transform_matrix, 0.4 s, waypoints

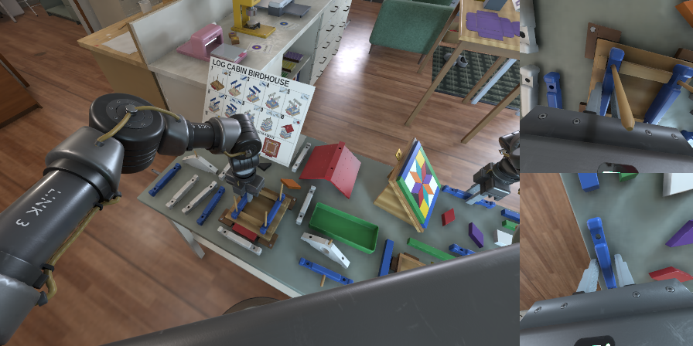R 352 -807 19, 0 0 -100, -76 65 0, 30. L 503 -50 36, 0 0 -100, -65 -76 0, 17. Base. Head -12 54. Camera 121 -16 692, 58 -12 -81, -21 -98 0
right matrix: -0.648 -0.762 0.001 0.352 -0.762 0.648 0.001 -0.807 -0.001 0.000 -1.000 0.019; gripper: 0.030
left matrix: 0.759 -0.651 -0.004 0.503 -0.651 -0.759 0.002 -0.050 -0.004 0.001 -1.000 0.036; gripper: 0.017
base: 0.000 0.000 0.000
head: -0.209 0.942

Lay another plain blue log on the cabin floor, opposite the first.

right matrix: -0.648 -0.762 0.002 0.353 -0.762 0.648 0.000 -0.807 -0.001 -0.001 -1.000 0.019; gripper: 0.009
left matrix: 0.759 -0.652 -0.004 0.503 -0.652 -0.759 0.001 -0.050 -0.003 0.002 -1.000 0.035; gripper: 0.030
